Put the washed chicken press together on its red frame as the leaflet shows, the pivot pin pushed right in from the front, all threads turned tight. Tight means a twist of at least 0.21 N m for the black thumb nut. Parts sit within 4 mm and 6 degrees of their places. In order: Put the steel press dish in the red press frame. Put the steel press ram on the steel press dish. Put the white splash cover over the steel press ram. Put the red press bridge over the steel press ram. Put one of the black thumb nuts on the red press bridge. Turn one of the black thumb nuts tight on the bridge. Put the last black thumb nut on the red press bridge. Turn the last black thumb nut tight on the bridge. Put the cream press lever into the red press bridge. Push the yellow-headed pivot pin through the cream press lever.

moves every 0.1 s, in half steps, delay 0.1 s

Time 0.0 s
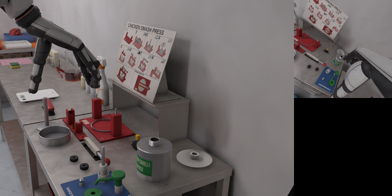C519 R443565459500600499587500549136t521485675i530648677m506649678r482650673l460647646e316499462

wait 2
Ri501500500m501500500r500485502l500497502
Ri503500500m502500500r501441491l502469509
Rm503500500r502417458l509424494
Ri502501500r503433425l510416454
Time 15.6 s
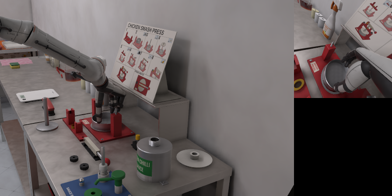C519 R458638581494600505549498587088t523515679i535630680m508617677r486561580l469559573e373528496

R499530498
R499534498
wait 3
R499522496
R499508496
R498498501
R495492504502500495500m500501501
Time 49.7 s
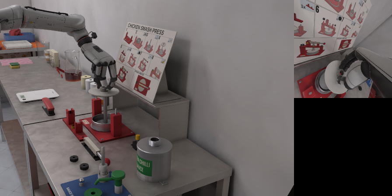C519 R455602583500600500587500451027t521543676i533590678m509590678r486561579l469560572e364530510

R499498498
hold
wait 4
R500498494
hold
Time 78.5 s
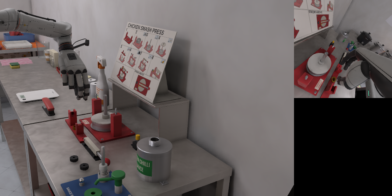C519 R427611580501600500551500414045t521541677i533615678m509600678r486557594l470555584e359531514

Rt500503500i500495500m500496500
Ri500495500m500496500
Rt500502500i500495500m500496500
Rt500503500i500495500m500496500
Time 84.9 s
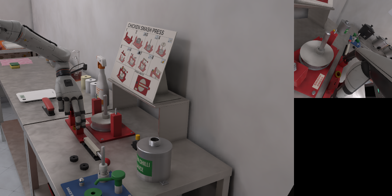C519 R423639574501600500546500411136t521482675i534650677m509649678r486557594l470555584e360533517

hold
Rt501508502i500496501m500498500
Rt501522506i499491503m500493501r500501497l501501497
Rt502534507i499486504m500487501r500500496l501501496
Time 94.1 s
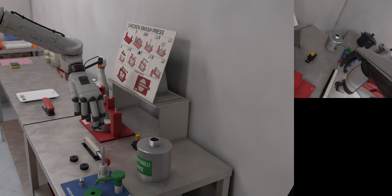C519 R452623520502600502551501414058t521523677i534602678m509602678r486557593l470555585e353520485

R490560414496500501500t500505499i499494499m500495499r500500499l501500499
R490556420t500501500i500499500m500499500r500500501l501500500
R493548432t500502500r500500501
R493536449t501511498i500496499m500496499r500500498l500501498
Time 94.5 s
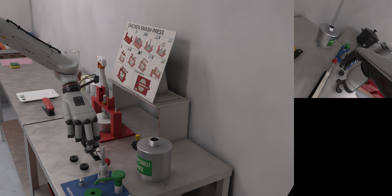C519 R449636501501600501551501414048t521530676i533598678m509598677r486557593l470555584e351519481

R494524464t500502500i500501500m500501500r500499500l500501500
R498514477t500500501r500500501l500500501
R498506490
R499502496
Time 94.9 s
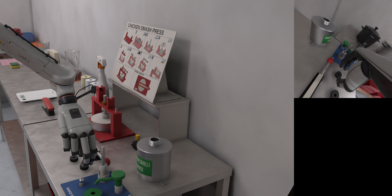C519 R448642493501600501551500414045t521533676i534599678m509599677r486557594l470556584e351519479

hold
hold
R500498500
hold
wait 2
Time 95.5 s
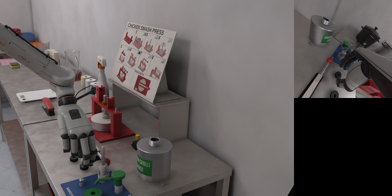C519 R448643493501600500551500414046t521533677i534600678m509600678r486557594l470556585e351519479

hold
R499500503
hold
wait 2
R500514500501500502500
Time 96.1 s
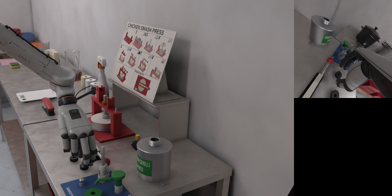C519 R448643493501600500551500414046t521533677i534600678m509600678r486557594l470556585e351519480

R499528503
R499528503
R498520501500500500500
hold
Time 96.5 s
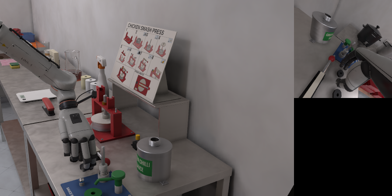C519 R448647494500600500551500414046t521533677i534600678m509600678r486557594l470556585e354520481

R500502500
R500498500500500500500
Rt500507499i500495500m500496500
hold
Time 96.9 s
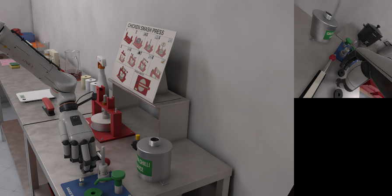C519 R448649494500600500551500414046t521533677i534600678m509600678r486557594l470556585e356520482

Rt500506500i500495500m500495500
Rt500503500i500495500m500496500
Rt500503500i500495500m500496500
Rt500504500i500495500m500496500
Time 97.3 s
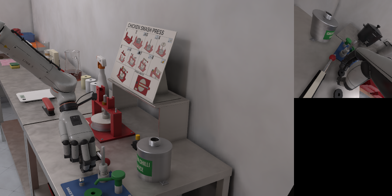C519 R448649494500600500551500414033t522540677i534594678m509594678r486557594l470556585e356520482

Ri500495500m500496500
Rt500503500i500495500m500495500
Rt500499500i500495500m500501500
Rt500502499i500499499m500500499
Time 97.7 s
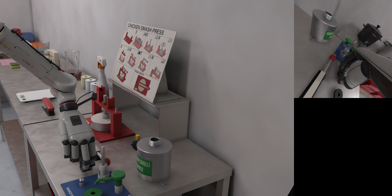C519 R448649494500600500551500414025t522543677i534588678m509590678r486557594l470556585e356520482

Rt500508498i499498499m500497499r500500497l500500498
Rt501511498i499498499m500496499r500500496l501500496
Rt501507498r500500496l501501496
Rt501507499i499496499r500500496l501501496
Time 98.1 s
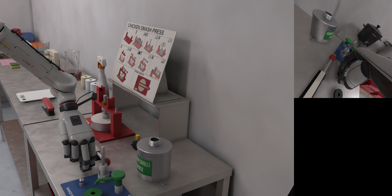C519 R448649494500600500551500414023t522544676i533587678m509590678r486557592l470556583e356520482

Rt500507498m500496498r500500496l501501496
Rt500508498m500495498r500501496
Ri500495499r500501496l500501497
R500490500t501509498r500501496l500501497
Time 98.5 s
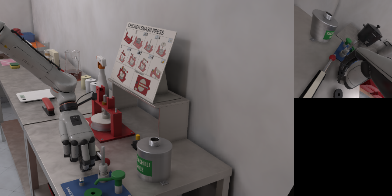C519 R448649494500600500551500414023t522544676i533587678m509589677r486557586l470557578e356520482

R501472504500498500500r500501496l500501497
R504450516500492500500t501510498r500501496l500501497
R509434535500486500500r499501497
R517426554500478500500r499502498l500501498
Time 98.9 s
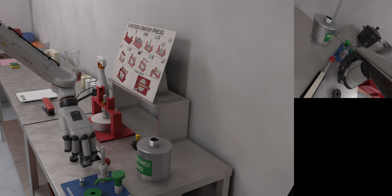C519 R449643495500600500553500415022t522544676i534586678m509589677r486559581l469558574e352519480

R523426568500472500500t501511497i499494498m500494498
R524428579501470502500r500502499
R526434582501470502500t501512497
R527442584502468499500
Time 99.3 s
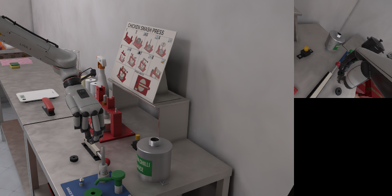C519 R453627510500600499568500427022t522544677i534586678m509589677r486560579l469560572e349519480

R528444588502466499500
R529448590502466499500
R530454593504466500500
R534464596504464500500
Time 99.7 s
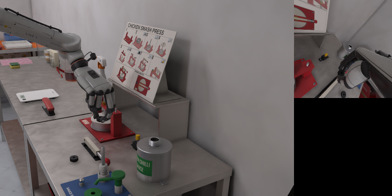C519 R459615529500600499584500446022t522544677i534586678m509589677r486561579l469559572e351519483

R533476595504464499500
R531490589504466499500
R526504576504470499500
R520514557504476499500
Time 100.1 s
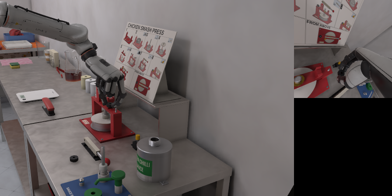C519 R467609550499600499595501470022t522544677i534586678m509589677r486561579l469559572e358522490

R515514537504484499500
R508510520504490499500
R503506507
R501504502
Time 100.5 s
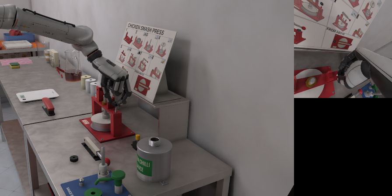C519 R470612560499600499599501483022t522544677i534586678m509589677r486561579l469559572e361524494

hold
hold
hold
hold
hold
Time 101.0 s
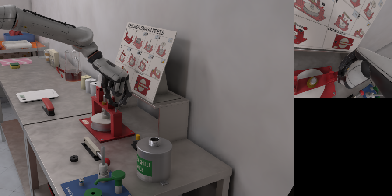C519 R470613560499600500599501484022t522544677i534586678m509589677r486561579l469559572e362524494

hold
hold
R499496496
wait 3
R500504494498500501500
R499508492
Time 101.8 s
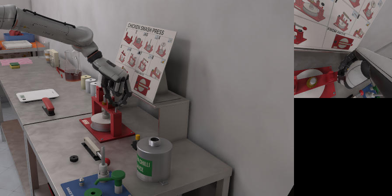C519 R470612560499600500599501484022t522544677i534586678m509589677r486561579l469559572e361524494

R500508494497500499500
R499508496
R499508498
R499510498
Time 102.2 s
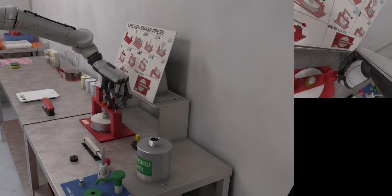C519 R470615559500600498599500484022t522544677i534586678m509589677r486561579l469559572e362524494

R499510496t502512497
R499510496
R499506496
hold
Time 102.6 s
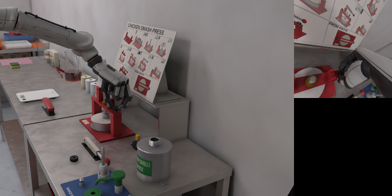C519 R471617559500600498599500484022t522544677i534586678m509589677r486561579l469559572e362524495

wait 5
Rt500506498i499497499m500497499
Rt499500500i500499500m500499500
Rt500499500i500501500m500501500
Rt500499500i500502500m500502500
R499500498t500498500i500502500m500502500
Rt500497500i500503500m500503500
Rt499492500i500510500m500508500r500498505l501498505
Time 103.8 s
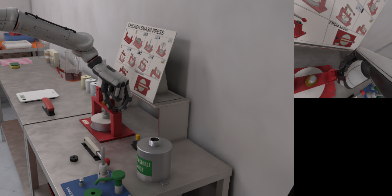C519 R470618559500600498599500484027t523542677i534589678m509591678r486561579l469559572e362524495

Ri500509500m500506500l500498505
Rt499496500i499505500r500496506l501497508
Rr500498507l500499505
Rr500499506l500500504
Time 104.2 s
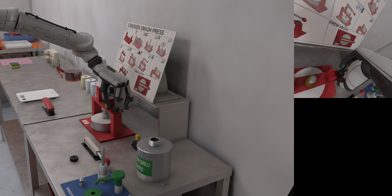C519 R471618559500600498599500484042t522535677i534598678m510598678r486558585l469557578e363524495

Rr500501505l501500502
Rr500500503l501500502
Rr500500503l501500502
Rl500499502
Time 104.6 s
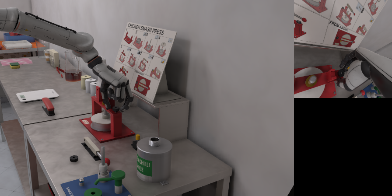C519 R471618559500600498599500484042t522535677i533598678m510598678r486557592l470556583e363524495

R499498496503502501500
R500498494509504501500m499500500
R502500493515508500500
R503502490520512501500
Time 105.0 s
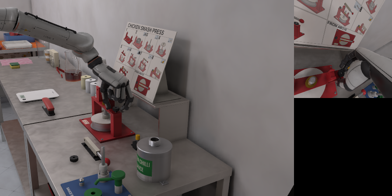C519 R471618559499600503598501481042t522535677i533598678m509598678r486557594l469555584e362524494

R503502490523514499500
R503504490526514501500
R503502490522512502500
R503502490520512501500
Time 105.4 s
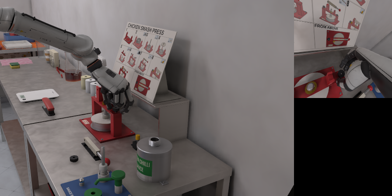C519 R472619558500598520596506472042t522535677i533598678m509598678r486557594l469555584e361523490

R502500493515510500500
R500500496511506500500
R509500501506504500500
R526500511
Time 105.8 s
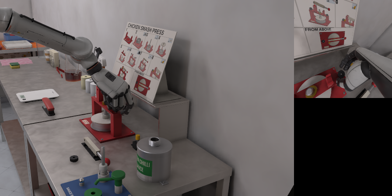C519 R472620558501595530594510467042t522535677i533598678m509598678r486557594l469555584e359522488

R537498513
R542498503
R538498487t501508499
R531498470t498511498
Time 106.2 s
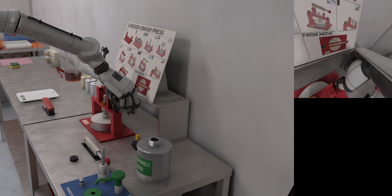C519 R480620560501595531594510467050t524527678i533598678m509598678r486557594l469555584e365524491

R515498457t495512498
R497498454
R479498459t490501499
R466498473t492497500
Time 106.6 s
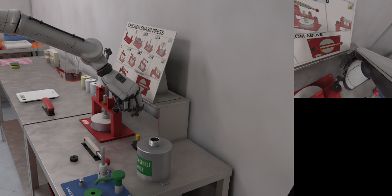C519 R482619552501595531594510466035t524542675i533598678m509598678r486557594l469555584e365524489

R461500494t495494501
R463500510t501495501
R471500524t504493502
R482498535t505493502
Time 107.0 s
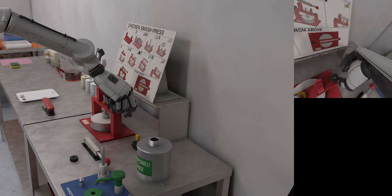C519 R475620552501595531594509467037t516539675i533598678m509598678r486557594l469555584e359521486

R498498539t508494502
R517500536t509498501
R531498524t508502500
R539498506t505505499
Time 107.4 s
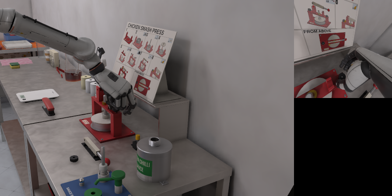C519 R476620559501595530594510467048t522528678i533598678m509598678r486557594l469555584e361523489

R538498487t503507499
R530496471t500509499
R515496462t496509499
R498498456t493508499
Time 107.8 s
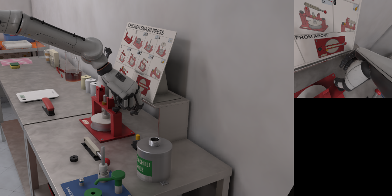C519 R483619557501595531594510467043t531534677i533598678m509598678r486557594l469555584e366524491

R480500461t491502499
R467500472t490497500
R460502492t491494501
R459502510t493490502
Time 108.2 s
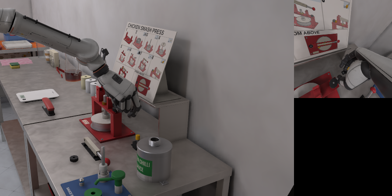C519 R479619550501595531594510466032t521544675i533598678m509598678r486557594l469555584e362522487

R469500525t498489502
R482500535t501489501
R498500539t505491501
R518498536t507496501
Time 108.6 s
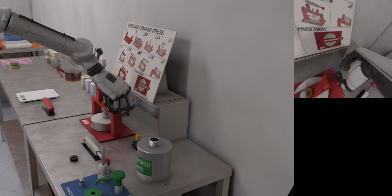C519 R473620556501595531594509467045t514532676i533598678m509598678r486557594l469555584e359522487

R530498522t508500501
R537498507t507504500
R536496488t505508500
R530496473t502511499
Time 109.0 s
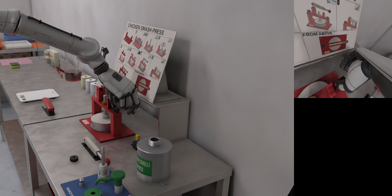C519 R480620560501595530594510467052t524524678i533598678m509598678r486557594l469555584e364524491

R517496461t498513499
R499498453t493512498
R481498458t490507499
R466500468t488499500
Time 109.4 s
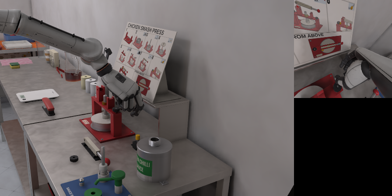C519 R482619553501595531594510466035t529542676i533598678m509598678r486557594l469555584e365524489

R460500490t491495500
R461502509t491491501
R469504525t495489502
R482502535t500489502
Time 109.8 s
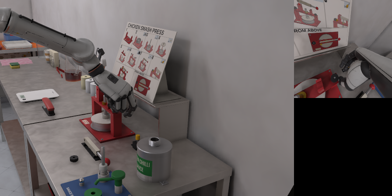C519 R475619552502595531594509467035t515542675i533598678m509598678r486557594l469555584e359521486

R492500533t504490502
Rt507494501
R500498504t507498501
Rt506501500
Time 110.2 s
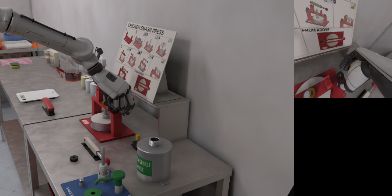C519 R473619557501595531594509467047t518529677i533598678m509598678r486557594l469555584e360522488

Rt504503500
Rt503504500
Rt502504500
R506498504t502505499
R519498516t501505499
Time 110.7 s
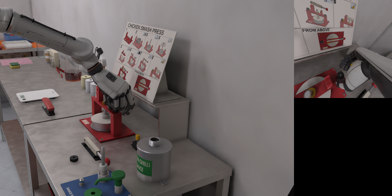C519 R473619557501595531594510467046t522531677i533598678m509598678r486557594l469555584e360522488

R530498516t501506499
R536498505t501508499
R538498487t500510499
R531498470
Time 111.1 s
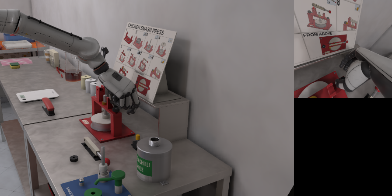C519 R480620560501595531594510467047t525530677i533598678m509598678r486557594l469555584e364524491

R516498459t495510498
R498500456t493505499
R481500462t492500500
R466498475t495497500
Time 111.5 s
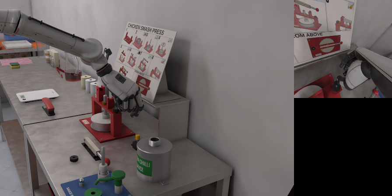C519 R482620552501595531594510467034t522542675i533598678m509598678r486557594l469555584e365524489

R460498492t497494501
R462498508t499492501
R473498524t501493501
R484498536t503492502
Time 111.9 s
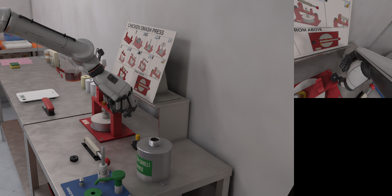C519 R475619552502595531594509467037t517540675i533598678m509598678r486557594l469555584e359521486

R499498541t505493502
R517500536t508497501
R531500524t508501500
R540498508t506504500
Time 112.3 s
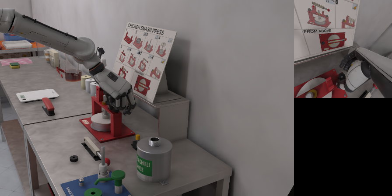C519 R475620559501595530594510467049t520528677i533598678m509598678r486557594l469555584e361523489

R538496487t504507499
R531496470t501509499
R517496461t497510499
R498498458t493508499
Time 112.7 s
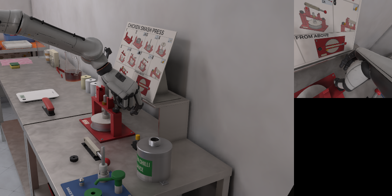C519 R483619557501595531594510467045t531532677i533598678m509598678r486557594l469555584e366524491

R481498458
R466498468t488498500
R461500483t490494500
R466502490t492491501
